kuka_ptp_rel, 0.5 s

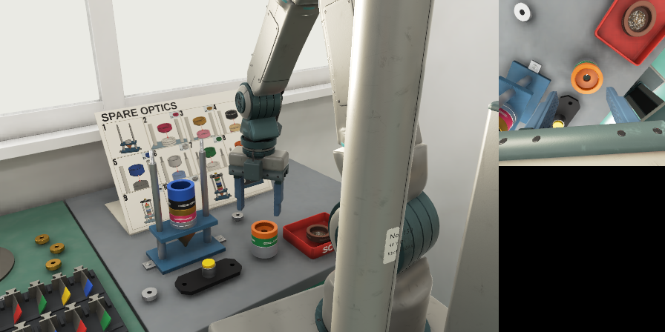R joints -16 9 -14 136 4 35 44, 390 19 118, 0 1 -100, -71 -71 0, 68. Torso joints 466. Camera -319 378 541, 83 -40 -39, -44 -90 -1

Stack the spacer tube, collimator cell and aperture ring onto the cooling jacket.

PTP_REL {A1 1.42, A2 1.15, A3 -0.39, A4 0.56, A5 0.79, A6 -1.60, A7 -2.48}
